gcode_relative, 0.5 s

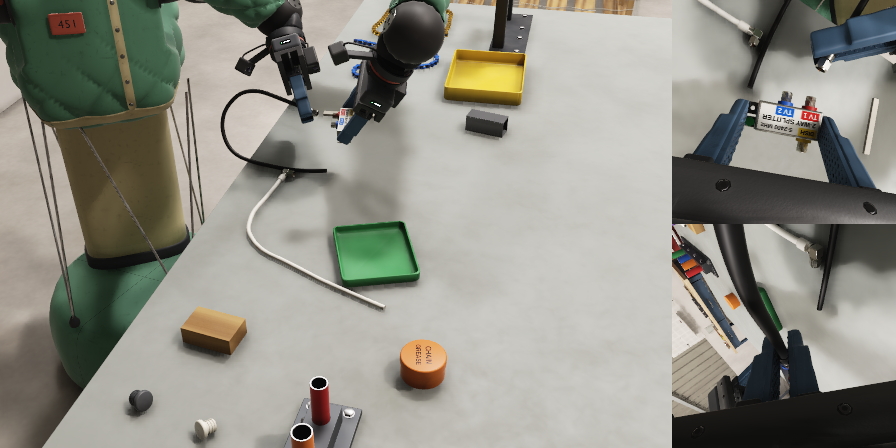R 599 321 96, 85 -2 -53, -51 25 -83, 9. L 655 378 99, -44 -34 -83, -86 42 28, 62. Camera 1733 27 700, -78 23 -58, 31 95 -3

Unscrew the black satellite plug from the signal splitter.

T1 G91 G1 X0.0 Y-0.1 Z0.0 A0.0 B0.0 C0.0 S0.1
T2 G91 G1 X0.0 Y-0.1 Z0.0 A0.0 B0.0 C0.0 S52.6
